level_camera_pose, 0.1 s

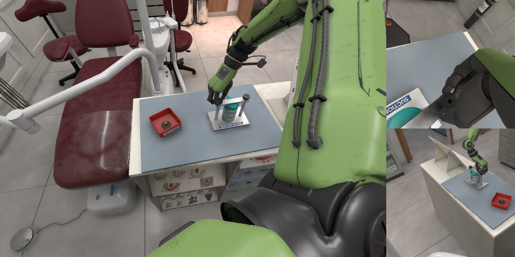R 105 478 487, 5 99 11, -78 11 -62, 19, tips 14 29 124, 24 63 125, 6 63 124, -10 41 60. Base. Camera 630, 0 81 59, 100 0 0
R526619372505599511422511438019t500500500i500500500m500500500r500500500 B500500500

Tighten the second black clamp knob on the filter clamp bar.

R526619372507599508407509465005t502514496i498492498m500496499r500501498
